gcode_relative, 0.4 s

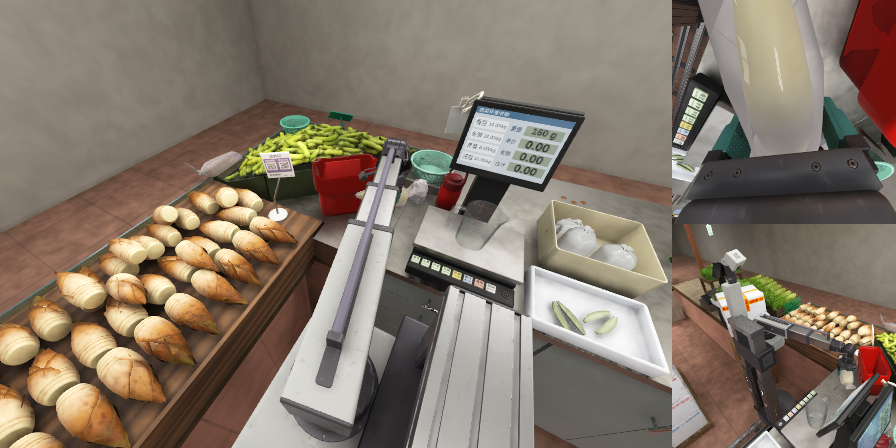R 170 -645 215, 0 0 -100, 78 -62 0, 81. Base. Head -62 46. Camera -7 98 811, 33 -62 -71, -88 -47 0

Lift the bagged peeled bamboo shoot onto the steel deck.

G91 G1 X-0.2 Y0.3 Z-33.3 A0.0 B0.0 C0.0 S74.9
